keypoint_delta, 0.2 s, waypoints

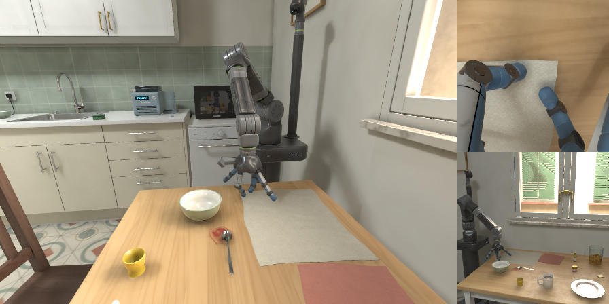R 64 387 723, 0 100 0, 67 0 74, 25, tips 0 -20 146, 113 0 131, 0 20 146, -113 0 131. Camera 401, -1 30 95, 100 2 0

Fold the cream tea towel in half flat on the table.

R501503500497501498503501505t500499501i502500498m500501501r498500498
